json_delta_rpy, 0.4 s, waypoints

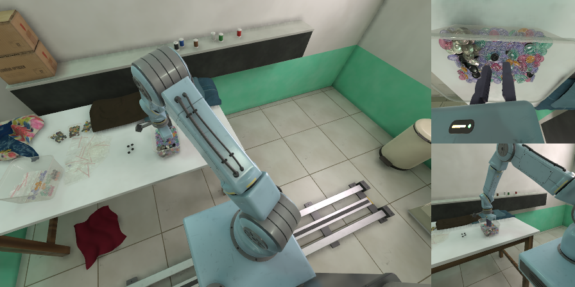R 573 197 671, 0 1 -100, 98 17 0, 21. Camera 8 159 1337, 54 -20 -82, -35 -94 0

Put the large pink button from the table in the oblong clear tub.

{"arm": {"position": {"x": -0.2, "y": -0.4, "z": 4.5}, "grip": 0.42}}
